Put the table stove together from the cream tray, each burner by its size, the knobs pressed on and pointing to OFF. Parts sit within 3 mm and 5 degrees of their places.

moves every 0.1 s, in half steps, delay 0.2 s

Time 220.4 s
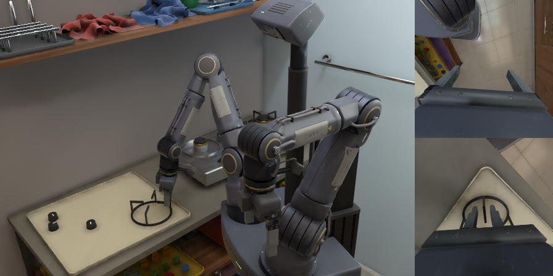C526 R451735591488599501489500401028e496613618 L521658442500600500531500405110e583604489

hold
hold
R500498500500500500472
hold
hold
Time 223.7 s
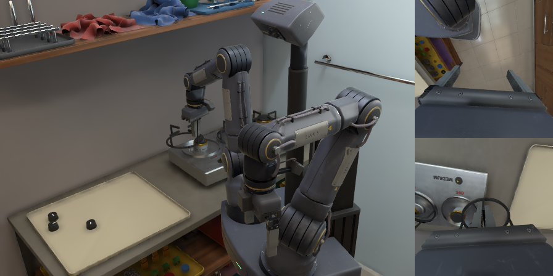C526 R479691649495600504432500427006e515598583 L521658442500600500531500405110e583605489

R538534576500518500500
R530546560502516501500
R520552541502512501500
R513550522502508501500
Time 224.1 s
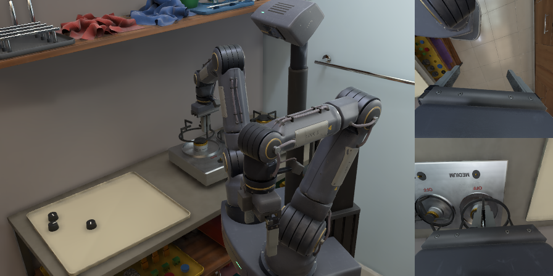C526 R488697667497600503421500438006e512601598 L521658442500600500531500405110e583605489

R506542511
R501532503
R500520500
R501510498
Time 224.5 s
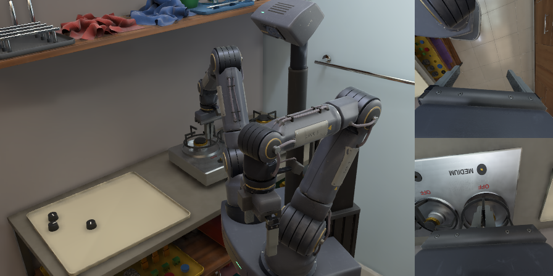C526 R491708672497600504418500442006e510604607 L521658442500600500531500405110e583605489

hold
hold
hold
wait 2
R499494497
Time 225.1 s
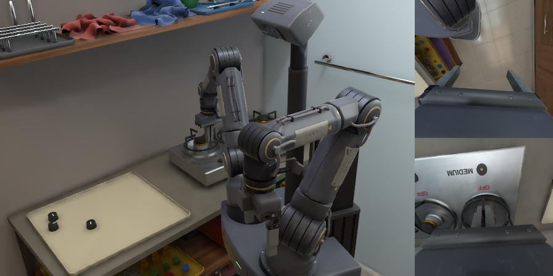C526 R491711672497600504418500442006e510605609 L521658442500600500531500405110e583605489

hold
hold
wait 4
R500500500
R500504500
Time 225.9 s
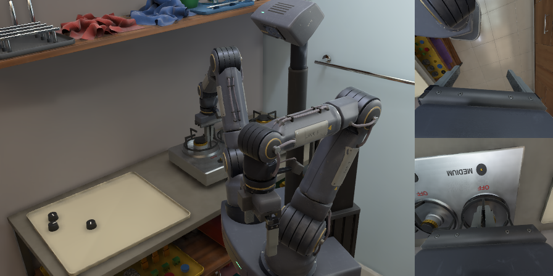C526 R491710672497600504418500442006e510605609 L521658442500600500531500405110e583605489

R498506499
R499508497
R499508497
R497506501
